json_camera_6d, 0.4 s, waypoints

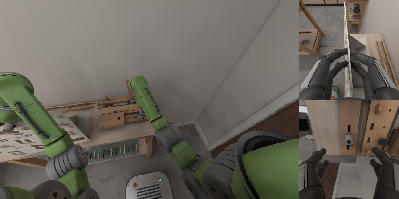R -46 78 718, 7 64 76, -26 -73 64, 114, tips 18 -65 147, 18 65 147, -18 65 146, -18 -65 147. L -595 100 421, -70 55 46, -14 -73 67, 0, tips 18 3 145, 18 -9 145, -18 -9 145, -18 4 145. Base. Camera 1558, 0 -66 -75
{"right": {"position": [-0.046, 0.078, 0.718], "rotation": [-0.964, 0.242, -0.115, -0.258, -0.728, 0.636], "gripper": 0.114, "thumb": [0.018, -0.065, 0.147], "index": [0.018, 0.065, 0.147], "middle": [-0.018, 0.065, 0.146], "ring": [-0.018, -0.065, 0.147]}, "left": {"position": [-0.595, 0.100, 0.421], "rotation": [-0.700, -0.403, -0.589, -0.139, -0.733, 0.666], "gripper": 0.000, "thumb": [0.018, 0.003, 0.145], "index": [0.018, -0.009, 0.145], "middle": [-0.018, -0.009, 0.145], "ring": [-0.018, 0.004, 0.145]}, "base": [0.000, 0.000, 0.000]}

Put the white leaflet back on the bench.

{"right": {"position": [-0.046, 0.078, 0.717], "rotation": [-0.964, 0.242, -0.115, -0.258, -0.727, 0.636], "gripper": 0.114, "thumb": [0.018, -0.065, 0.147], "index": [0.018, 0.065, 0.147], "middle": [-0.018, 0.065, 0.146], "ring": [-0.018, -0.065, 0.147]}, "left": {"position": [-0.601, 0.098, 0.469], "rotation": [-0.710, -0.435, -0.553, -0.104, -0.713, 0.694], "gripper": 0.000, "thumb": [0.018, -0.023, 0.128], "index": [0.017, 0.028, 0.119], "middle": [-0.019, 0.028, 0.118], "ring": [-0.018, -0.027, 0.124]}, "base": [0.000, 0.000, 0.000]}
